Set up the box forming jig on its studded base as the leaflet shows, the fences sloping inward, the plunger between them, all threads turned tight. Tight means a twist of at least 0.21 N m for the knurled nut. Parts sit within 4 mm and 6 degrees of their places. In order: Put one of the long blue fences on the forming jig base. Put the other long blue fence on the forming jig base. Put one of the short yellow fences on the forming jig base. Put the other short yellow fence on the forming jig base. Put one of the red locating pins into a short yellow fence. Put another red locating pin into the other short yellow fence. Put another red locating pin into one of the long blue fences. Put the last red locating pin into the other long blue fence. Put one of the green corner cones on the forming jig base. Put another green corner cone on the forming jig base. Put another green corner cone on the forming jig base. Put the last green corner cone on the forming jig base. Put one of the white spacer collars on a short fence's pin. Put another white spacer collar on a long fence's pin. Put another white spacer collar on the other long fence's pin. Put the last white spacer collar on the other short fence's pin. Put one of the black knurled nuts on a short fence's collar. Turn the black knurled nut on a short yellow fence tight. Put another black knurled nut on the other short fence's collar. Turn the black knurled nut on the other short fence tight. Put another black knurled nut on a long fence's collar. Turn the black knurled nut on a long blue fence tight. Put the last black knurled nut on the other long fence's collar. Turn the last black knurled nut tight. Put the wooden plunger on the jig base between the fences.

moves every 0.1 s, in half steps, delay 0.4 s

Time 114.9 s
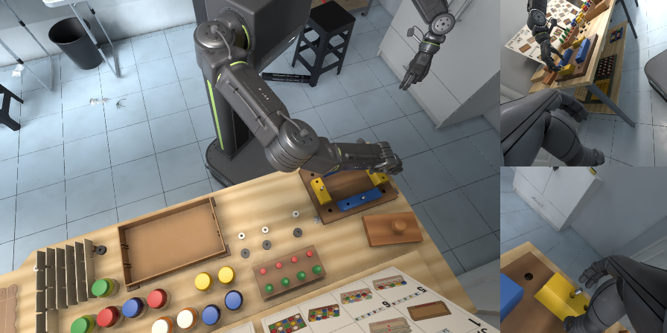C564 R611701347500600501593500536050t513508604i520571606m505571605r492534554l481534549e525626326 L651693436501600500544500590050t513492605i520429605m505430606r492466555l482467550e617617504

R403502412
R403502412501496502500e407510477
R402502410500496500500e411506482
R403502412500496500500
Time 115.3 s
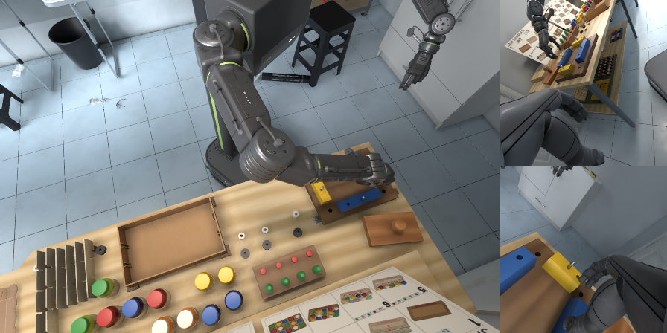C564 R597695333501600500593499538050t513508604i520571606m505571605r492534555l482533550e511621317 L651693436501600500544499590050t513492605i520429605m505430606r492466555l482467550e617617504

R403502412500496500500
R403502412501496502500
R403502412501496502500
R405502411500496500500e447504501
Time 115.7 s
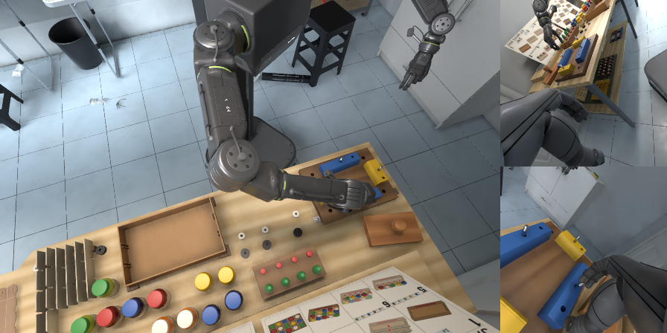C564 R580695317501600500592499540050t513508604i520571606m505571605r492534555l482533550e493623312 L651693436501600500544499590050t513492605i520429605m505430606r492466555l482467550e617617504

R405500413500496500500
R405500413500496500500
R407500413500496500500
R410502418498496501500
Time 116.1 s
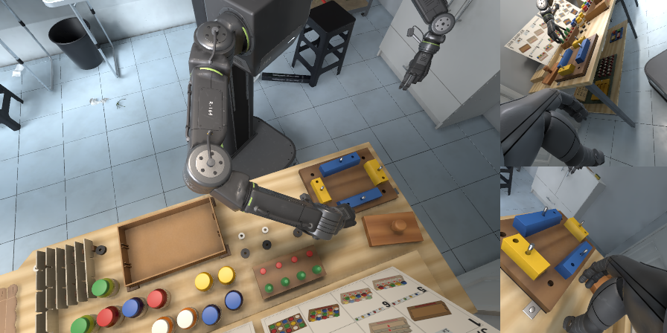C564 R563696301500600500590500543050t513508604i520571606m505571605r492534555l482533550e479625311 L651692436501600500544499590050t513492605i520429605m505430606r492466555l482467550e617617504

R419502426
R435500442498498501500e499500498
R452500459501498502500
R473498476
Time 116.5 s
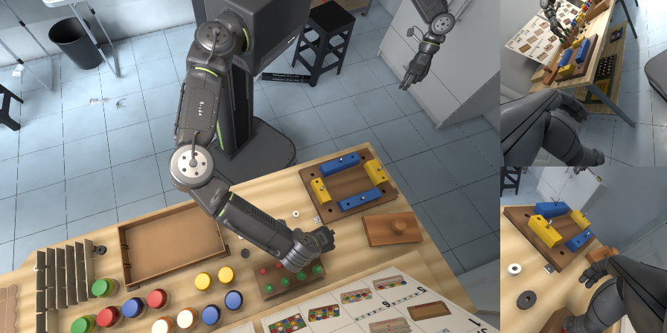C564 R547696285501600501589499545050t513508604i520571606m505571605r492534555l482533550e471626312 L651692436501600500544499590050t513492605i520429605m505430606r492466555l482467550e617617504

hold
hold
hold
hold
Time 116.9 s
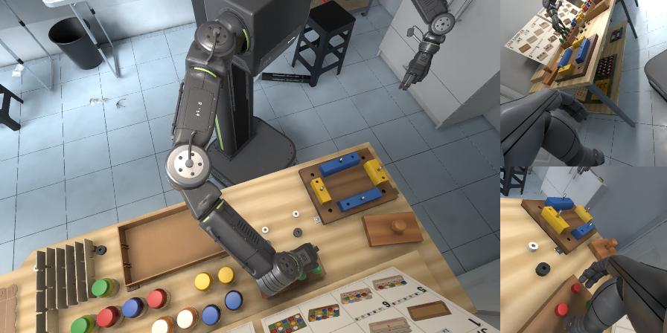C564 R536696275501600501589499546050t513508604i520571606m505571605r492534555l482533550e469626313 L651692436501600500544499590050t513492605i520429605m505430606r492466555l482467550e617617504

hold
hold
R501498502
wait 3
Rt500500501
Rt500498501i499503500m500494499
Rt500492501i497509500m499479489
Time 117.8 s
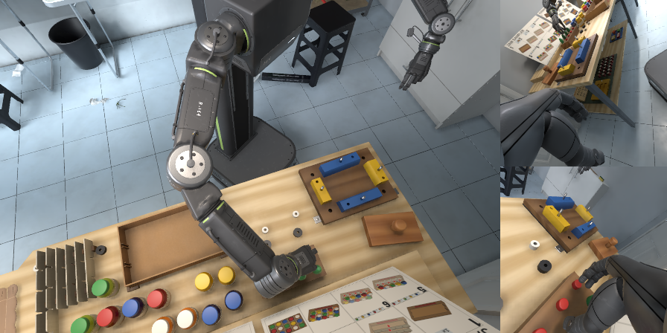C564 R535696275500600500589500546050t513508604i520571606m505571605r492534555l482533550e470626312 L651692436501600500544499590050t513492605i520429605m505430606r492466555l482467550e617617504

Rt500486500i495515499m499470474
Rt500485498i494514498m500474463
Rt500490498m501487471
Ri498503499
Rm500500494
Rt500499500
